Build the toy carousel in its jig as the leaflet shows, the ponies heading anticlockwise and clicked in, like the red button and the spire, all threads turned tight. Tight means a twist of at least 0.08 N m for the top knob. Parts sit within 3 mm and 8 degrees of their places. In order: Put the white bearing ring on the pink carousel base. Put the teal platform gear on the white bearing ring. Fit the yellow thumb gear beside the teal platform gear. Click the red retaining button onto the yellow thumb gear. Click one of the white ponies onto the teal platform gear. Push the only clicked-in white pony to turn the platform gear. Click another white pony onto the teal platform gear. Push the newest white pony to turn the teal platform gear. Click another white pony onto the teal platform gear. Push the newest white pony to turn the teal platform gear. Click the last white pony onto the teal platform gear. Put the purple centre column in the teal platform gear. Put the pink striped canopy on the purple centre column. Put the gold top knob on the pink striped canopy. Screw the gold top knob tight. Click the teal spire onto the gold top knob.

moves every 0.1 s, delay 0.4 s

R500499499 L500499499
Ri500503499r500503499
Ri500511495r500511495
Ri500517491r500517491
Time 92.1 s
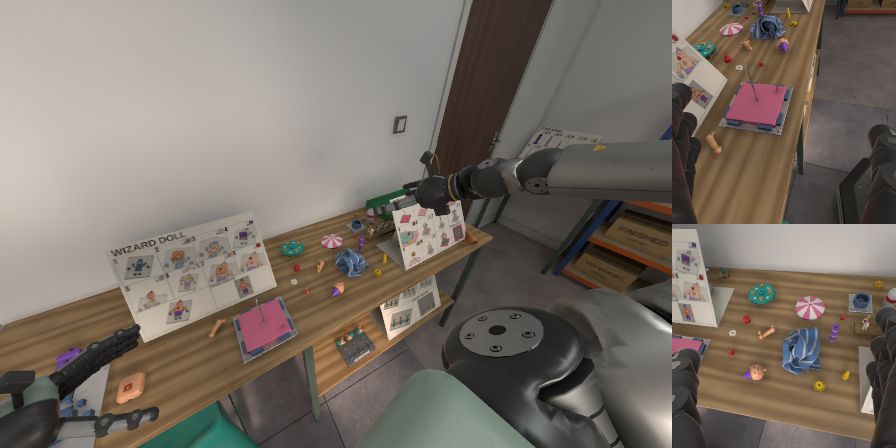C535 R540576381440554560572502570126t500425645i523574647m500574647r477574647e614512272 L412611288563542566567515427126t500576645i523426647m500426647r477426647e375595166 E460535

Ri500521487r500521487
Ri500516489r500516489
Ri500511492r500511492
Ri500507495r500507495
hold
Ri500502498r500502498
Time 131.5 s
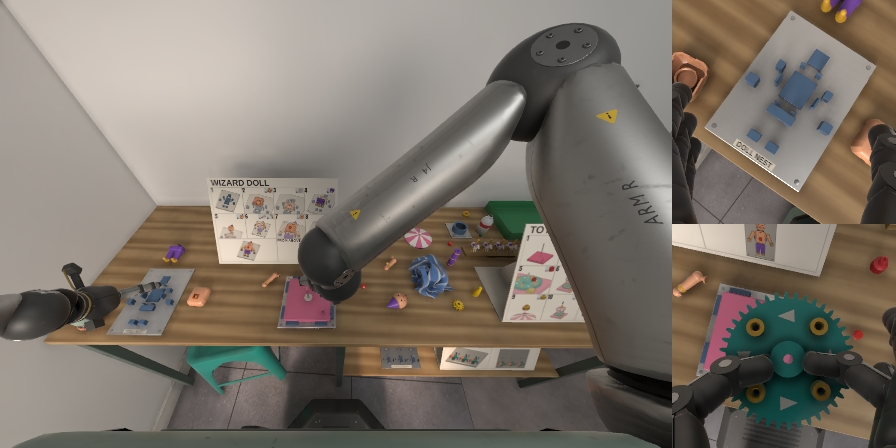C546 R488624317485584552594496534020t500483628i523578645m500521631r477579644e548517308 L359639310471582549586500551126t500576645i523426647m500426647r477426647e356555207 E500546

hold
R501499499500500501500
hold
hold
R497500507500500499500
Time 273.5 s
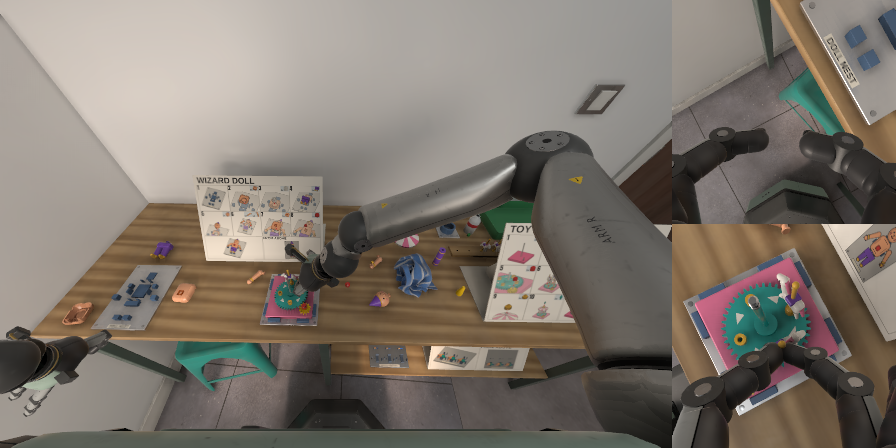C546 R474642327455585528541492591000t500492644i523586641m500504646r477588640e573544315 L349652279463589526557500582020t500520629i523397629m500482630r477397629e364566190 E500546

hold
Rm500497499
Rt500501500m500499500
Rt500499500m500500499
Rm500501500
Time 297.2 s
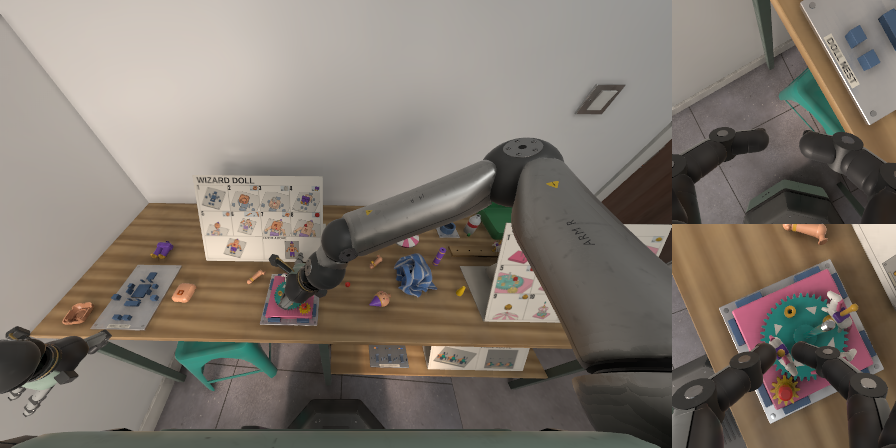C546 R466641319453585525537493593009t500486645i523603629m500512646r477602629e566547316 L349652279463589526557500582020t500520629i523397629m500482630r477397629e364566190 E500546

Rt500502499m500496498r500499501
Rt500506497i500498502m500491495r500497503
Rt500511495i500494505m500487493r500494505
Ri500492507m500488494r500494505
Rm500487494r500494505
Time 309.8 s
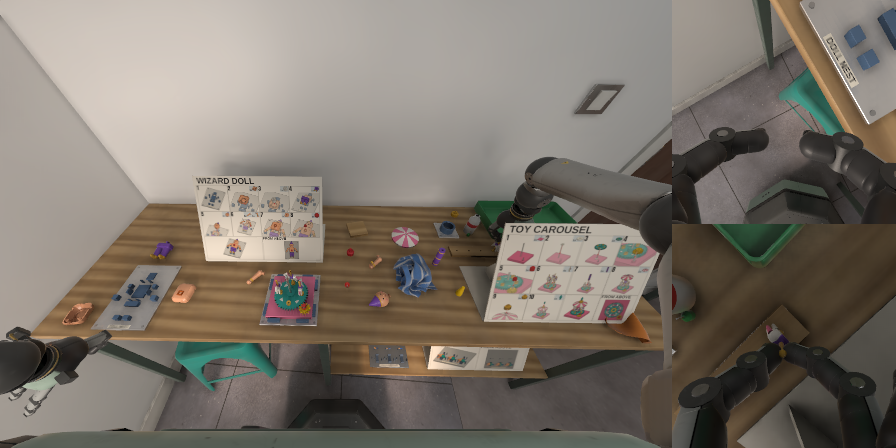C546 R643649372522597514576492435000t500490645i523591638m500507646r477590639e616552294 L349652279463589526557500582020t500520629i523397629m500482630r477397629e363566190 E500546

R500483498i500501499
R500485499i500500499
R500490499
hold
hold
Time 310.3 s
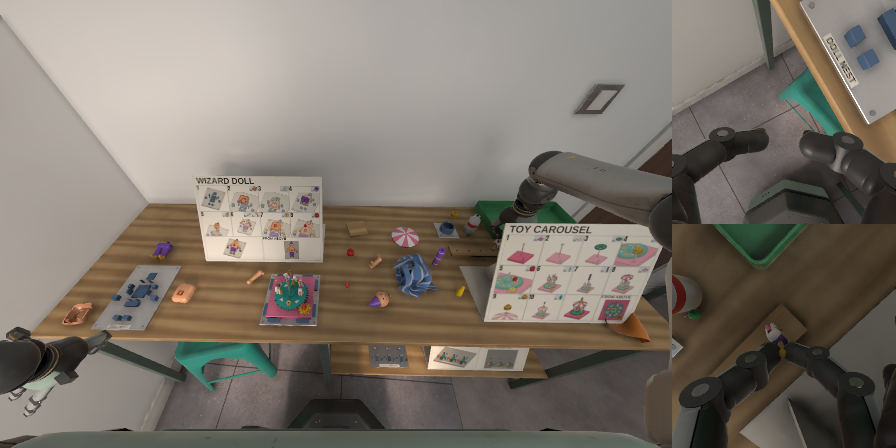C546 R643643372522597514576492435000t500489645i523585642m500507647r477585642e618549292 L349652279463589526557500582020t500520629i523397629m500482630r477397629e363566189 E500546

hold
R500488499
R499475500
R495465501500499500500
R492460503500498500500
R487459506500497500500
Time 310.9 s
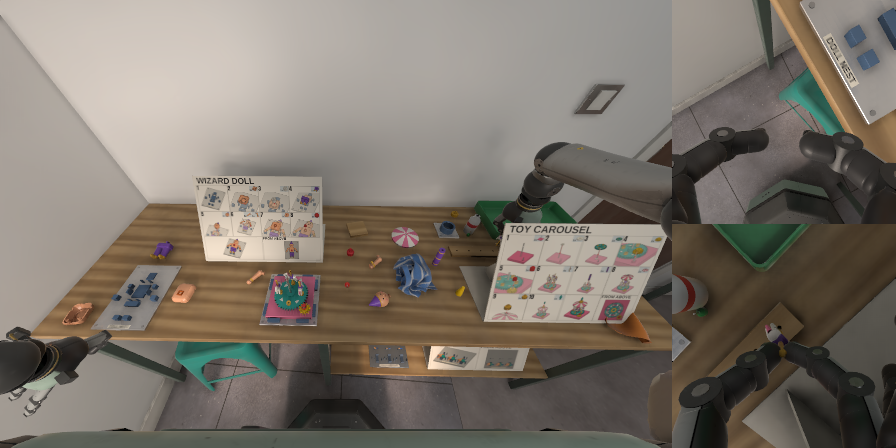C546 R643640372522597513576492435000t500489645i523584641m500507647r477584642e618546292 L349652279463589526557500582020t500520629i523397629m500482630r477397629e363566189 E500546

R482461509500496500500
R479467510500495500500
R478474510499494500500
R475478509499493500500
R469479508500492500500
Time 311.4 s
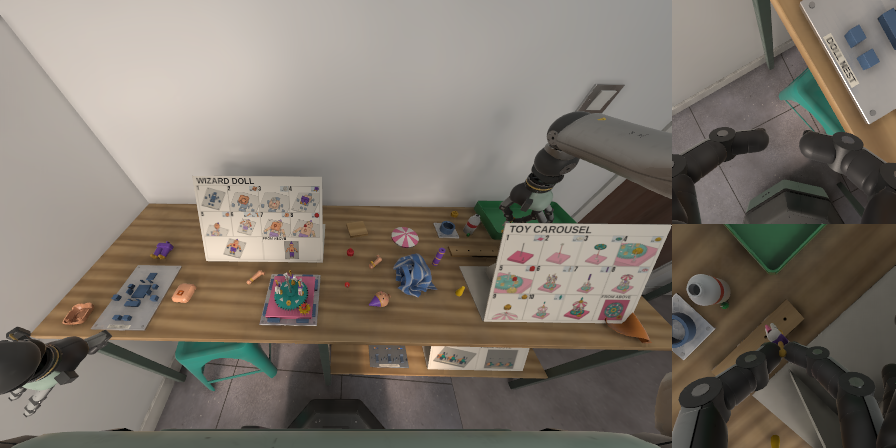C546 R638620374521597515578493438000t500489645i523584641m500507647r477584642e616537292 L349652279463589526557500582020t500520629i523397629m500482630r477397629e363566190 E500546

R461481504500490500500
R454484499500489500500e494486499
R450488494500488500500e495482496
R449493490500487500500e496484496
R450496487500487501500
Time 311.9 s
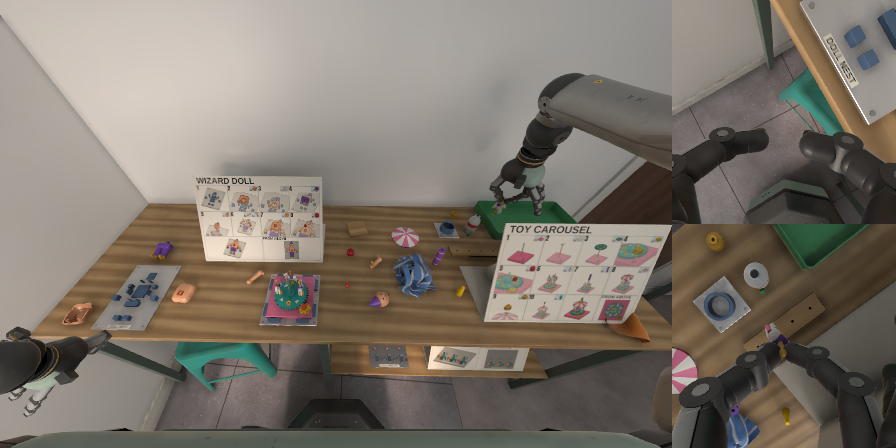C546 R623607379519597517585492449000t500489645i523584641m500507647r477584642e611530294 L349652279463589526557500582020t500520629i523397629m500482630r477397629e363566189 E500546

R451498485499487501500i500500501
R451500484499488500500t500505498i500499501m500492496e493488500
R450500484500488500500r500499501e490486501
R451499484500487501500e491491502
R451499484499487501500i500499501m500493497r500498501e489494505
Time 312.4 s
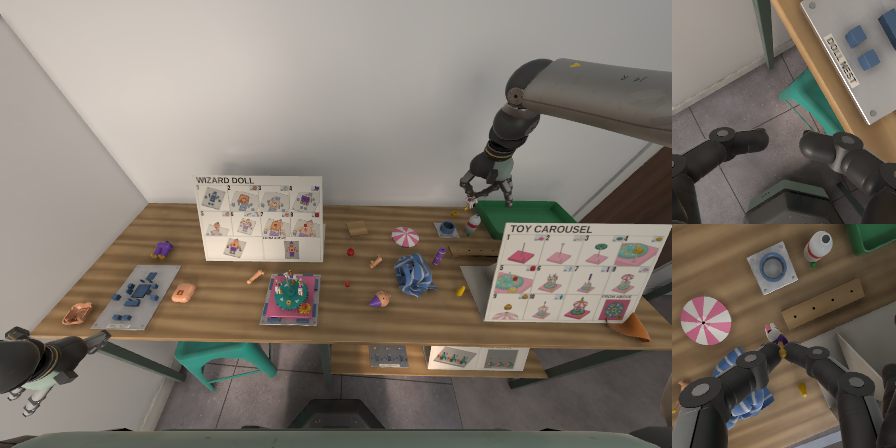C546 R596602375515596521595491470000t500489645i523584641m500507647r477584642e610522292 L349652279463589526557500582020t500520629i523397629m500482630r477397629e364566190 E500546

R451500484499488501500m500492497r500500499
R450500484500487501500m500493497r500500499
R452500485500487500500
R451499484500487500500i500501499
R450499484500488500500r500501500
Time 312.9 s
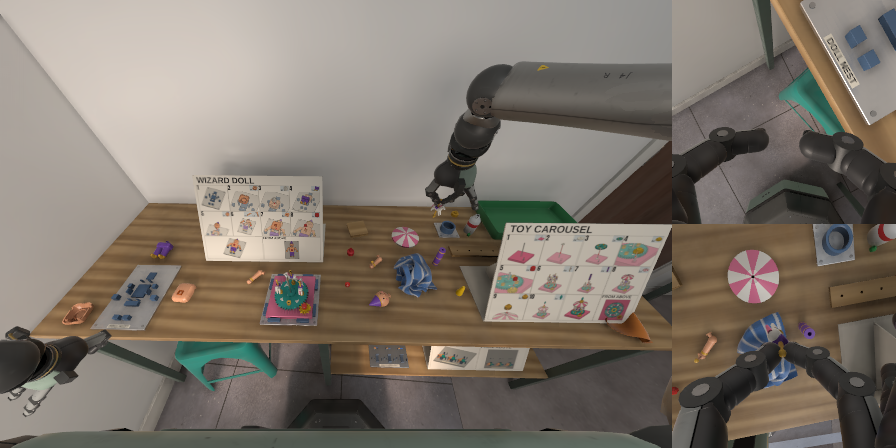C546 R568602367510597524599491494000t500489645i523584643m500507647r477583643e604517294 L349652279463589526557500582020t500520629i523397629m500482630r477397629e363566190 E500546

R451499485500488501500
R452500485499487501500e474495510
R452500484499487500500e471493509
R450499484500487500500
R451499485500488501500
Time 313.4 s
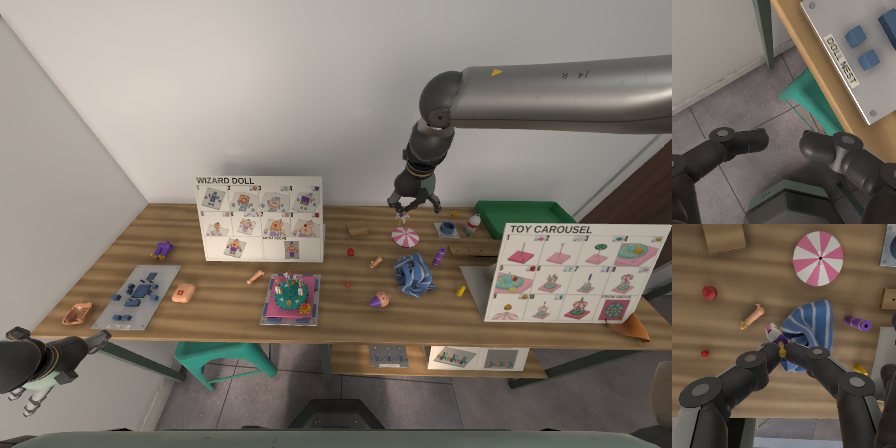C546 R540602359505597526598490518000t500489645i523584642m500507647r477584642e593515299 L349652279463589526557500582020t500520629i523397629m500482630r477397629e364566190 E500546

R451500484500488501500
R451500483500487500500
R453501482500488500500
R453502480500488501500
R455505476500488501500
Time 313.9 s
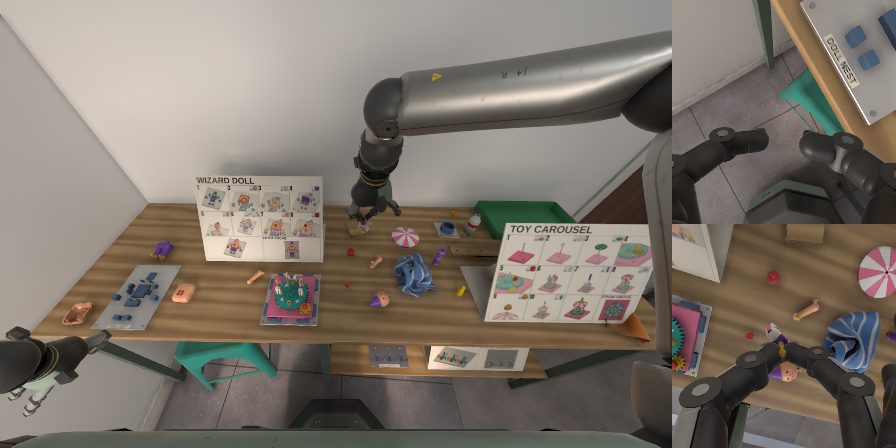C546 R512603351499597525591491541000t500489645i523584642m500507647r477584642e576513304 L349652279463589526557500582020t500520629i523397629m500482630r477397629e364566190 E500546

R457507473500488500500
R461510469500490500500
R463513466501491501500e468503500
R468519466501492501500
R473525468500493501500
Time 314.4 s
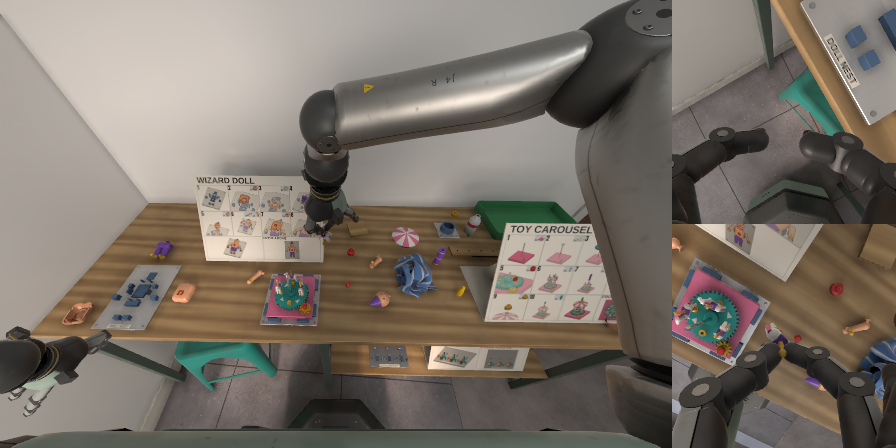C546 R486605340493597524579490561000t500489645i523584642m500507647r477584642e558513307 L349652279463589526557500582020t500520629i523397629m500482630r477397629e364566190 E500546

R480533475500494500500
R486539482500496500500e478527507
R493541490500498501500e485532509
R498541495
R501534498
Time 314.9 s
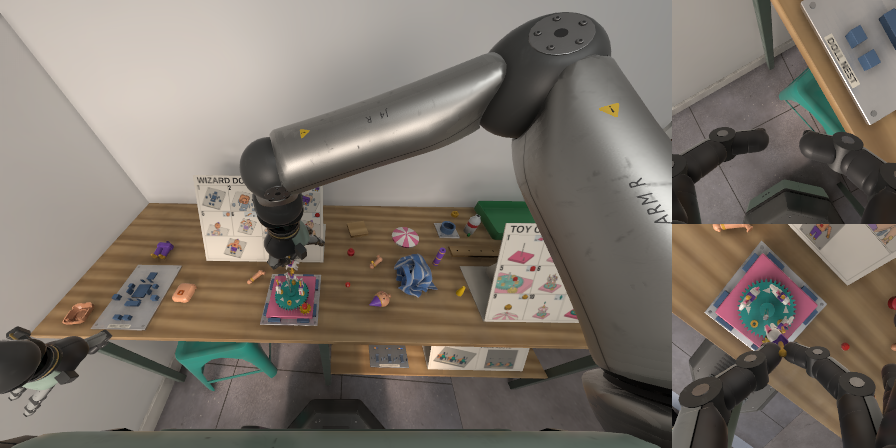C546 R468616323489597523569490572000t500489645i523584642m500507647r477584642e542519308 L350652279463589526557500582020t500520629i523397629m500482630r477397629e364566190 E500546

R501523499t500506497i500499500m500491496r500499500
R501511498500500500500t500505498i500498501m500493497r500498501
Ri500499501r500499500
R501499499
Ri500501500r500501500
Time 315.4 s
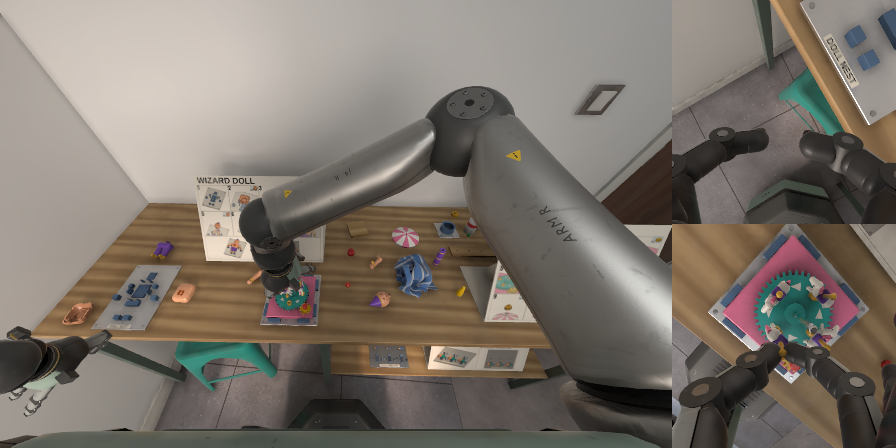C546 R465637319489597523566490574000t500489645i523584642m500507647r477584642e537532311 L350652279463589526557500582020t500520629i523397629m500482630r477397629e364566190 E500546

hold
hold
R502499499
hold
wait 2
R501502497501500500500
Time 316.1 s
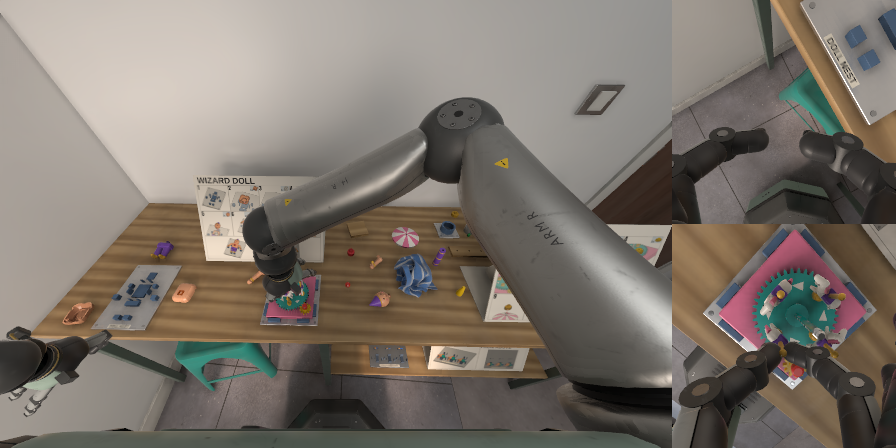C546 R465639319489597523566490574000t500490645i523584643m500507647r477584642e537533311 L350652279463589526557500582020t500520629i523397629m500482630r477397629e364566190 E500546

R502504496
R502504496
R501503498
hold
R501500499
hold
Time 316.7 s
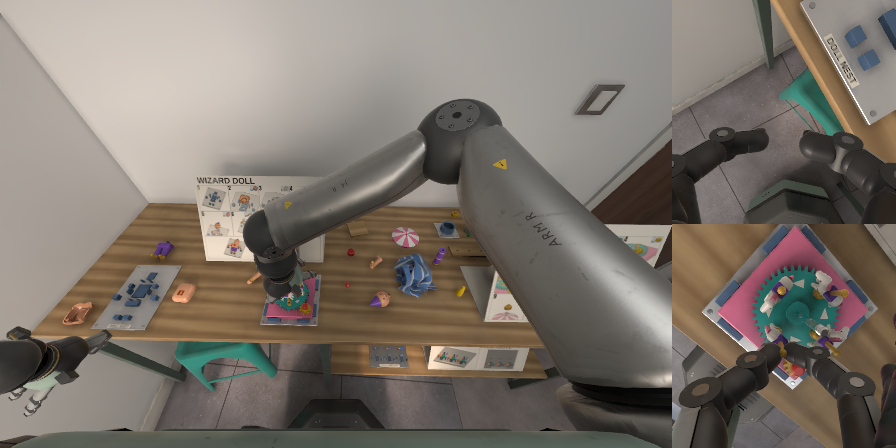C546 R465640318489597524566490574000t500490645i523584643m500507647r477584643e537534311 L350652279463589526557500582020t500520629i523397629m500482630r477397629e364566190 E500546

hold
Rt500502499m500496498
Rt500501500m500499500
Rt500499500m500501500
Rt500499500
Rt500499500m500501500
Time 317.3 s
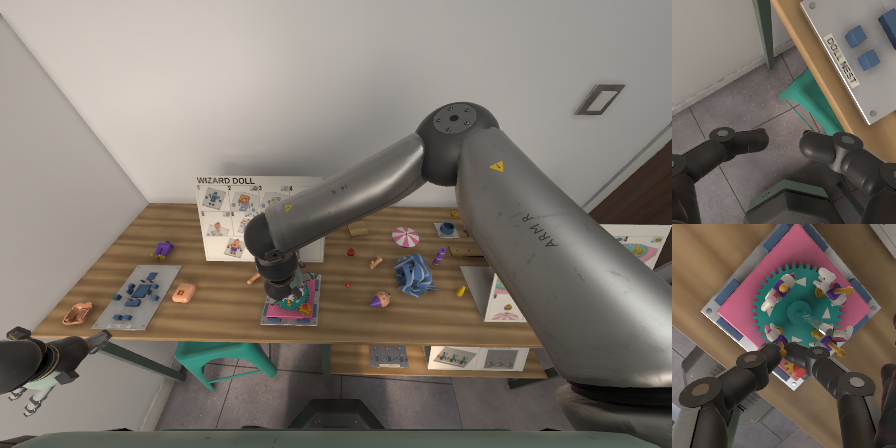C546 R465641318489597524566490574000t500490645i523584643m500507647r477584643e536534311 L350652279463589526557500582020t500520629i523397629m500482630r477397629e364566190 E500546

Rt500498500
Rt500495500i500501499m500505500r500501499
Rt500494500i500510494m500507500r500510494
Ri500513492r500513491
Rt500498500i500512492r500513491
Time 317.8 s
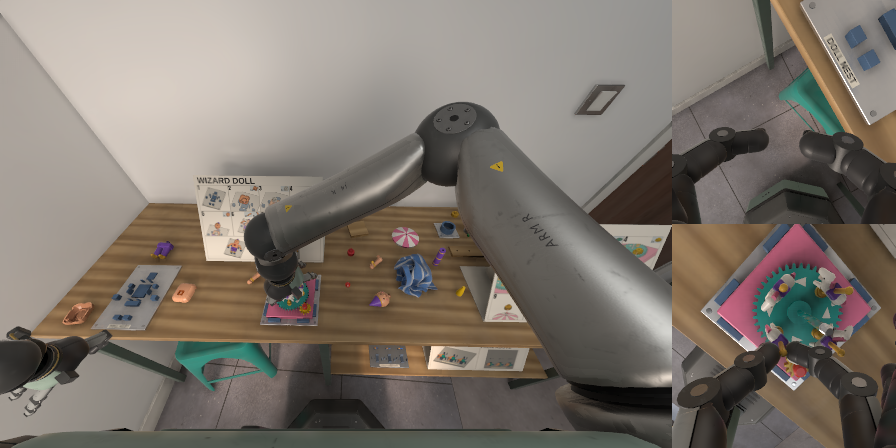C546 R465641318489597524566490574004t500488645i523584643m500509647r477584643e536534311 L350652279463589526557500582020t500520629i523397629m500482630r477397629e364566190 E500546

Ri500509493r500510492
hold
R501497499501500500500r500504497
R501492499502499501500i500503497m500500499r500502498
R501491499503497504500i500503497r500501499
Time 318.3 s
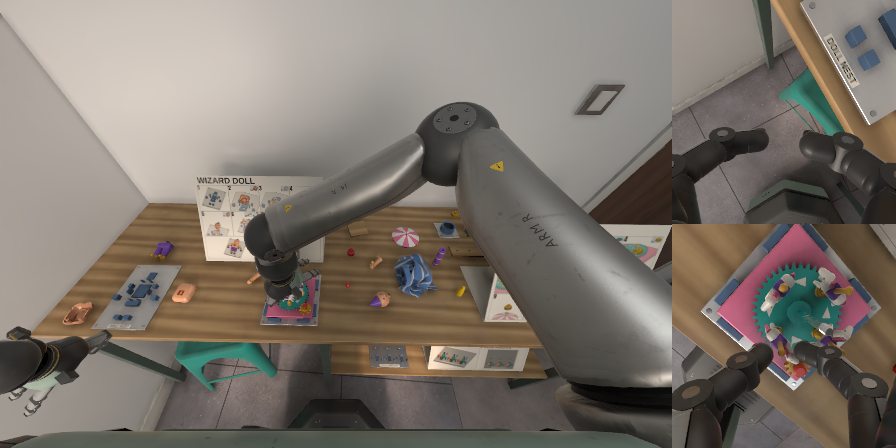C546 R465641318489597524566490574015t500483645i523598633m500516647r477598633e536534311 L350652279463589526557500582020t500520629i523397629m500482630r477397629e364566190 E500546

R502494499504494507500i500503497
R503496499506492509500i500504496
R503497499507492511500
R502497499506492511500i500503498
R502498499505493510500
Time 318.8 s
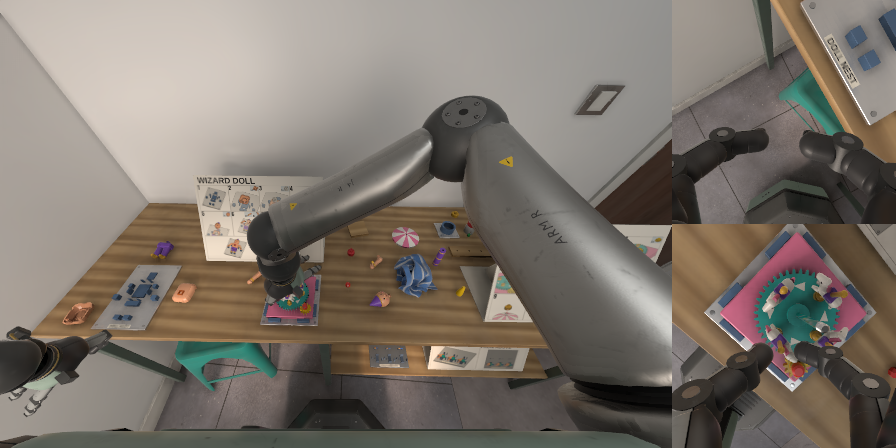C546 R465638318482595527563490577015t500482645i523600632m500515646r477602630e540532312 L350652279463589526557500582020t500520629i523397629m500482630r477397629e364566190 E500546

R502498499505494508500
R502499499503496506500
R501499499501498504500
hold
hold
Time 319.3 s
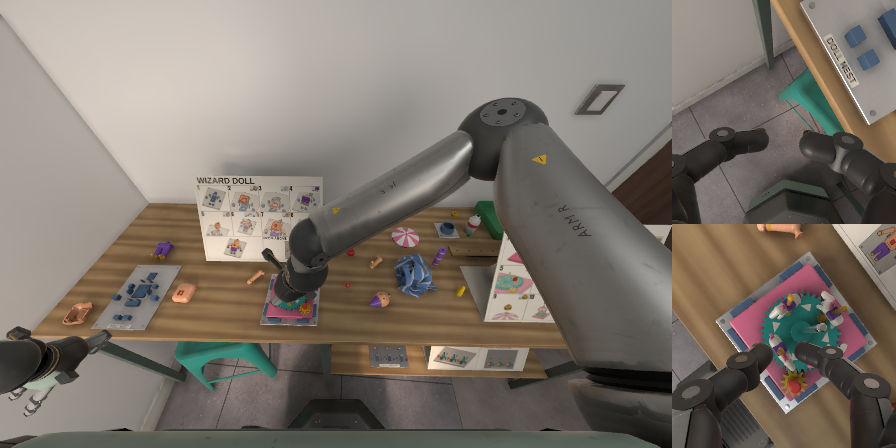C546 R465637318462586533554491584015t500482645i523602630m500516646r477602629e553534314 L349652279463589526557500582020t500520629i523397629m500482630r477397629e364566190 E500546

Rt500503499m500499500
Rt500506499m500496500
Rt500505500
Rt500505500m500495500
Rt500504500m500495500
Rt500505500m500495500
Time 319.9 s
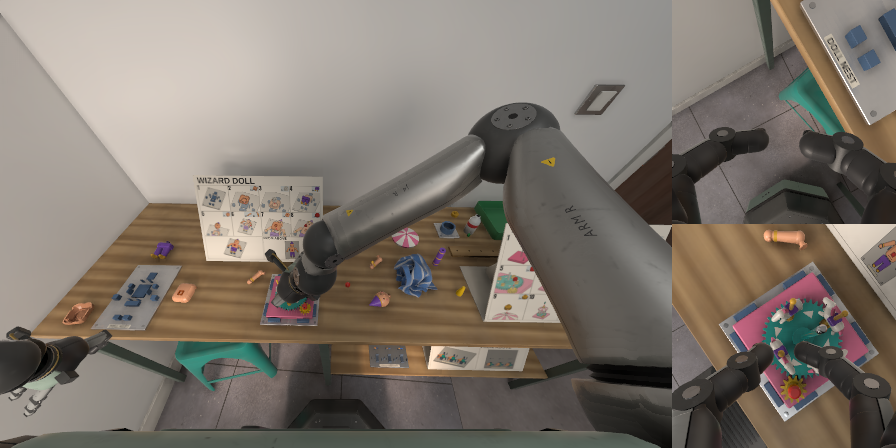C546 R465637318458585533552492585013t500484645i523602629m500515646r477602629e556535315 L349652279463589526557500582020t500520629i523397629m500482630r477397629e364566190 E500546

Rt500505500m500495500
Rt500505500m500495500
R501500499t500506498i500499501m500490496r500499501
R501504498t500515492i500494505m500476487r500495504
R501508497t500511494m500483491r500494505
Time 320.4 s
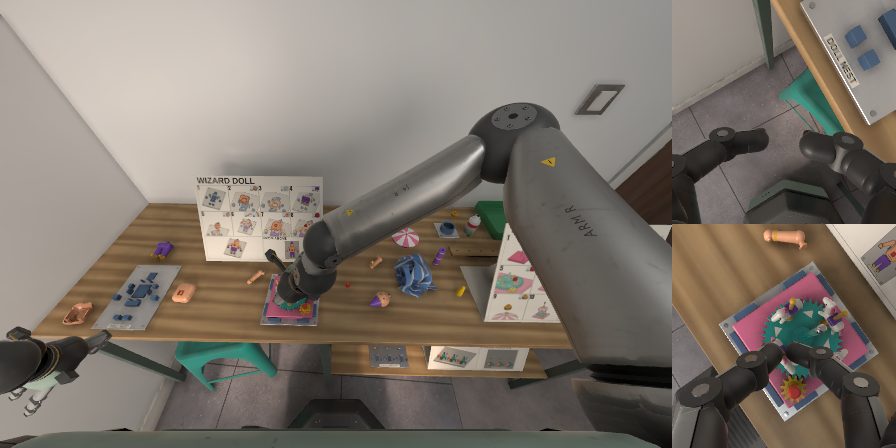C546 R465637318458585533552493585000t500491645i523602629m500508647r477602629e556535315 L349652279463589526557500582020t500520629i523397629m500482630r477397629e364566190 E500546

R501508496t500504498i500494505m500494497r500494505
R501507495t500502499i500494505m500496498r500494505
R501509496t500503498i500493505m500494497r500493505
R502510498i500498501m500493497r500497502
Rt500503499i500503498r500500499
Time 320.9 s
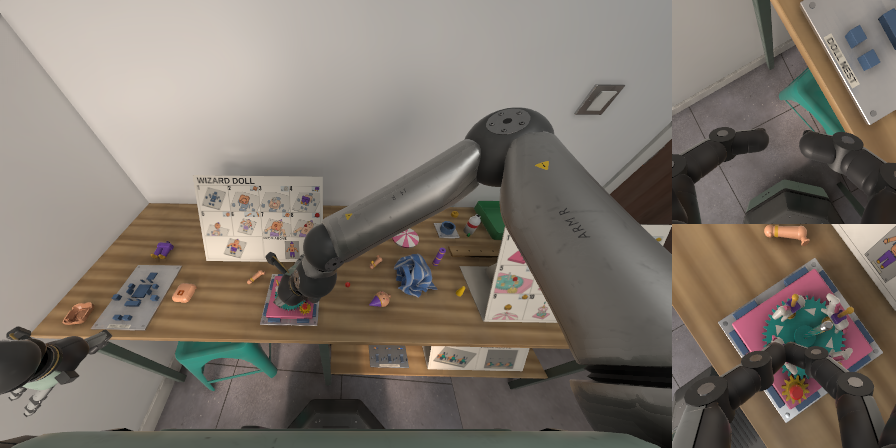C546 R465639318458585533552493585000t500494644i523597634m500504646r477597634e555537315 L349652279463589526557500582020t500520629i523397629m500482630r477397629e364566190 E500546

Rt500503500i500503498m500492498r500503498
Ri500502499r500503498
Rt500503500i500502498
Rm500492497r500501499
R502502501t500499500i500504497m500497498r500503498
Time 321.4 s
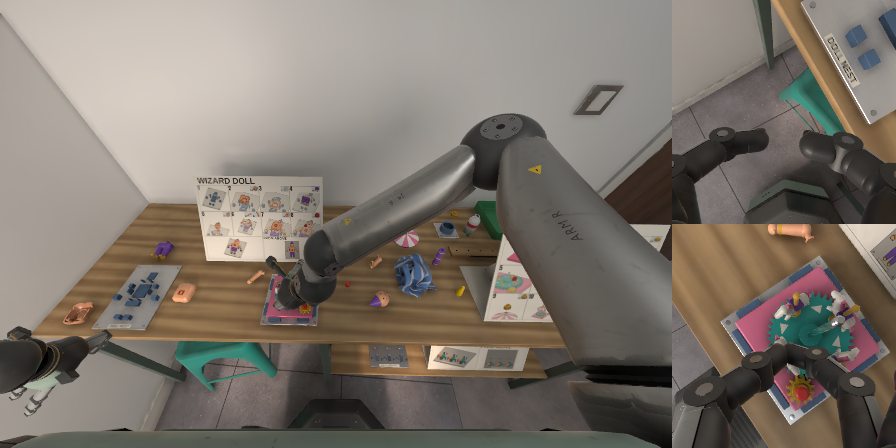C546 R465641317458584533552493585000t500495643i523595636m500505646r477594636e555539316 L349652280463589526557500582020t500520629i523397629m500482630r477397629e363566191 E500546

R503496502t500492502i500504496m500505500r500506496
R502492503t500487501m500511500r500507494
R501489503t500487501i500504497
R501491501i500505496r500504497
Rt500496501i500504497r500503498
Rt500499500i500504497r500503497
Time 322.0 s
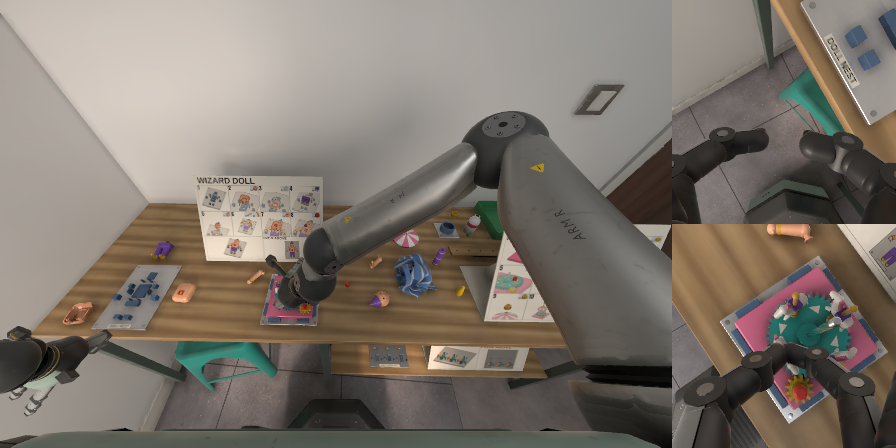C546 R465639317458585533552492585000t500492644i523596635m500507646r477599632e556537315 L349652280463589526557500582020t500520629i523397629m500482630r477397629e364566190 E500546

Ri500504496
R501498499t500498500m500502500r500502498
R501489499t500495500i500504496m500506500
R503479500t500494500i500503498m500507500
R514475503500503500500t500495500
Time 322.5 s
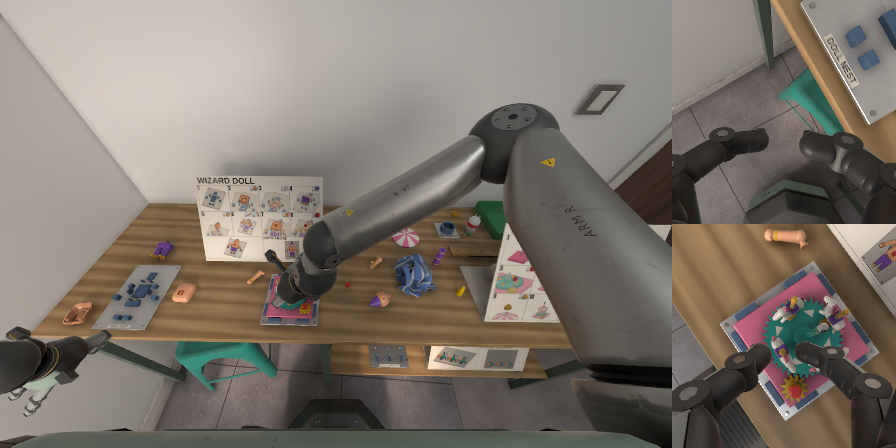C546 R465637318458585533552493585018t500481645i523599632m500516646r477601631e556536315 L349652279463589526557500582020t500520629i523397629m500482630r477397629e364566190 E500546

R527477507500507501500i500503497
R539488510500510501500
R547498512500513501500e532493494
R549503513500514501500e533497494
R549503514500514501500
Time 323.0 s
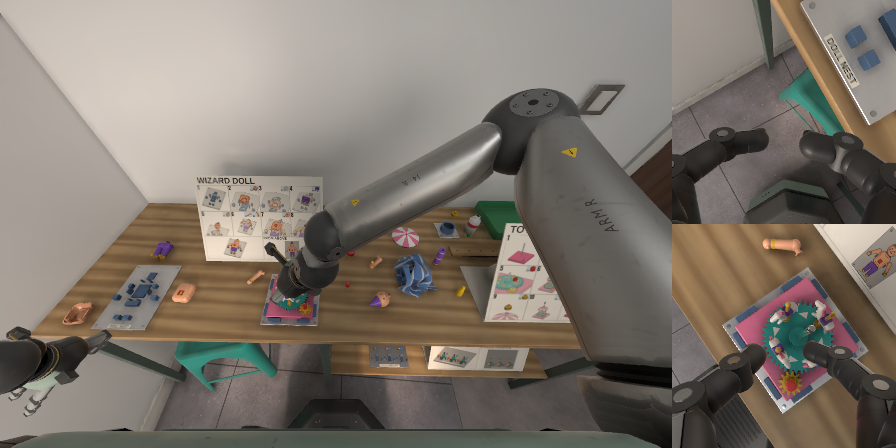C546 R469628319459585535555493583029t500476645i523601631m500523646r477601630e563529313 L350652279463589526557500582020t500520629i523397629m500482630r477397629e364566190 E500546

R549504514500514501500
R550504513500514500500
R549503513500513500500
R549504514500513501500e535504485
R549504513500514501500e535503483
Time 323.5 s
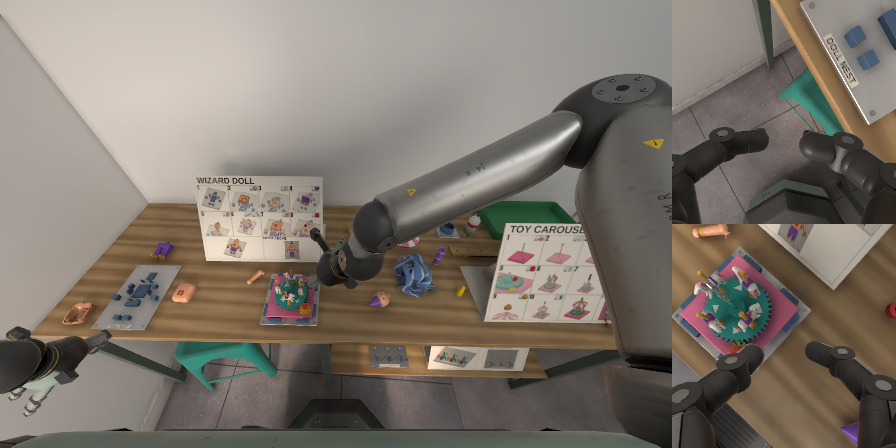C546 R494628327467584543574494567031t500475645i523603629m500524646r477601630e583528309 L349652279463589526557500582020t500520629i523397629m500482630r477397629e364566190 E500546

R549503513500514501500e535504481
R548503513501513501500e537513480
R549503514501514501500e538520478
R550503514500514501500
R549504513500513500500
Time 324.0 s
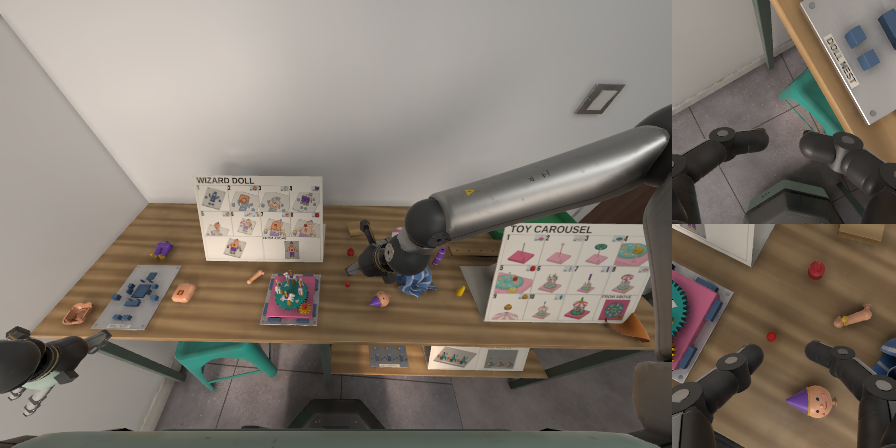C546 R521630335478583550589496546031t500475645i523603629m500524646r477601630e603530300 L349652279463589526557500582020t500520629i523397629m500482630r477397629e364566190 E500546

R548503513501513500500e528517475
R548503514501514501500
R550504514501515501500
R550503514501514501500
R548503513501513500500
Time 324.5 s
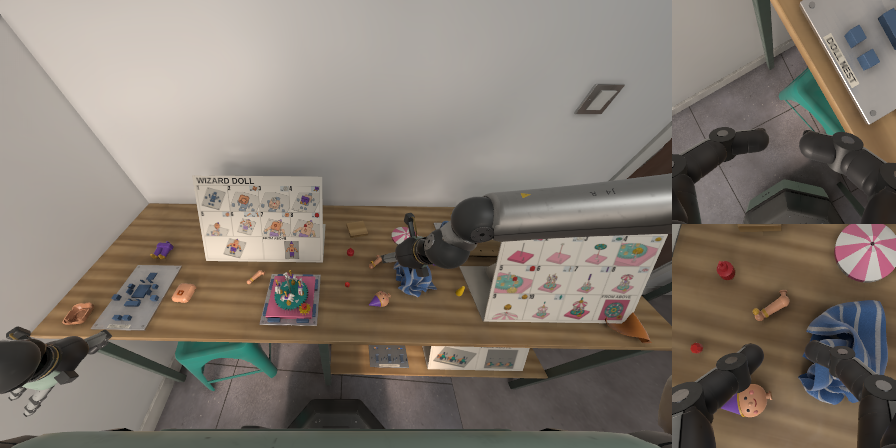C546 R547632343490583555597498522031t500475645i523603629m500524646r477601630e622539286 L349652279463589526557500582020t500520629i523397629m500482630r477397629e363566190 E500546

R548504513501513500500
R542507512501512500500
R535510510500510501500e507512491
R520514505500506500500
R507516501
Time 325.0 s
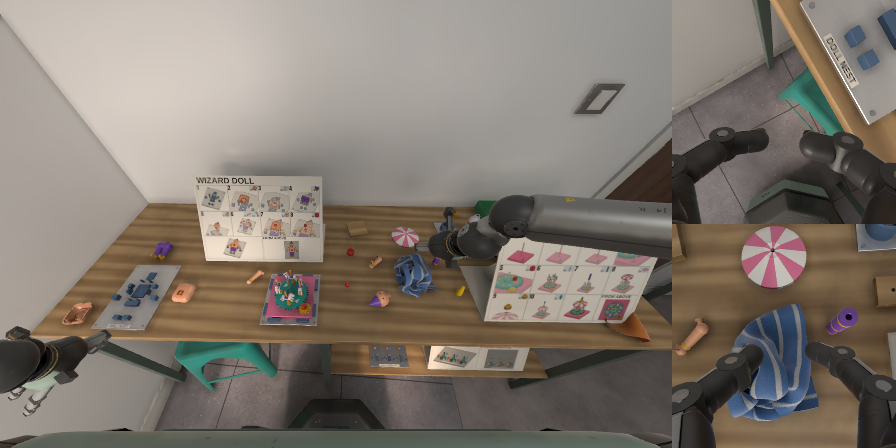C546 R575634352503582557600499496031t500475645i523603629m500524646r477601630e632545274 L349652279463589526557500582020t500520629i523397629m500482630r477397629e363566190 E500546

R501511499
hold
hold
hold
hold
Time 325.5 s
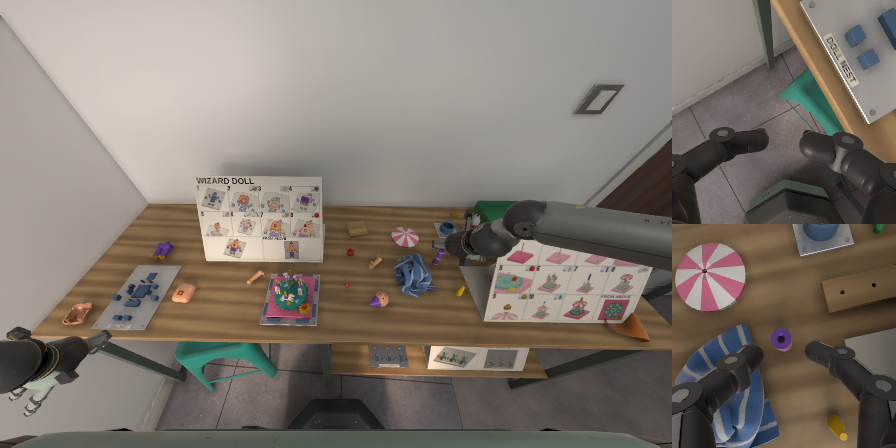C546 R587641356510582556599500484031t500475645i523603629m500524646r477601630e634550272 L349652279463589526557500582020t500520629i523397629m500482630r477397629e363566190 E500546

hold
R499499500
hold
hold
hold
R501504504500501501500
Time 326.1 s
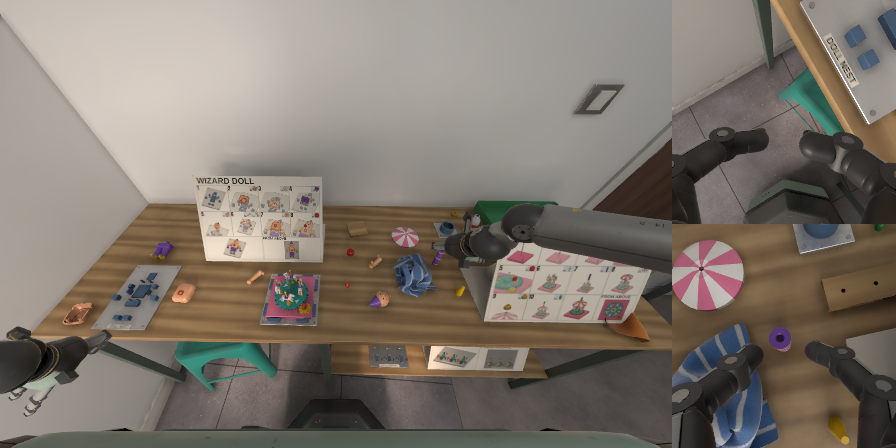C546 R587641355510582557599500484031t500475645i523603629m500524646r477601630e634550272 L349652279463589526557500582020t500520629i523397629m500482630r477397629e363566190 E500546

R501509508
R501512508
R501513505
R500511501
R500509499
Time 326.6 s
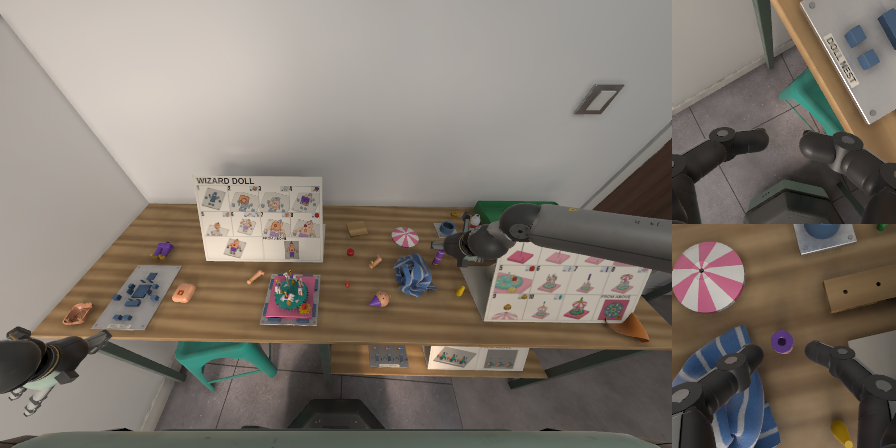C546 R587643358509582556599500483031t500475645i523603629m500524646r477601630e633550274 L349652280463589526557500582020t500520629i523397629m500482630r477397629e363566190 E500546

R500505499
hold
hold
hold
Rt500504500m500497500r500501499
